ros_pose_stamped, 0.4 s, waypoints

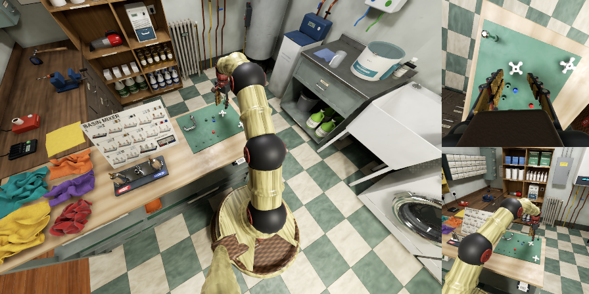R 761 -140 111, 0 0 -100, -88 -48 0, 58. Base. Camera 43 165 860, 46 -19 -87, -38 -93 0
pose: {position: {x: 0.7611, y: -0.1400, z: 0.1114}, orientation: {x: 0.859, y: -0.512, z: -0.002, w: 0.001}}
gripper: {position: 0.0580}
base: {forward: 0.0000, left: 0.0000, turn_left: 0.000}

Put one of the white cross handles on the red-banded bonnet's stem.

pose: {position: {x: 0.7612, y: -0.1406, z: 0.0299}, orientation: {x: 0.857, y: -0.516, z: -0.003, w: 0.001}}
gripper: {position: 0.0574}
base: {forward: 0.0001, left: 0.0001, turn_left: 0.000}
